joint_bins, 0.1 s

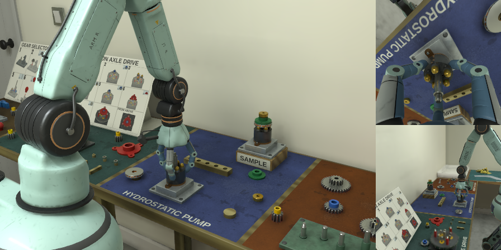R joints 5 22 133 1 17 -32, 333 -35 68, 1 -1 -100, 90 43 1, 51, tips 0 -33 146, 28 17 146, -30 17 146. Torso joints 283. Base. Camera -508 -736 657, 73 57 -38, 60 -80 -3

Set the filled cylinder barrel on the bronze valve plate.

128 128 128 128 128 128 70 128 123 129 133 131 130 123 132 130 128 128 128 128
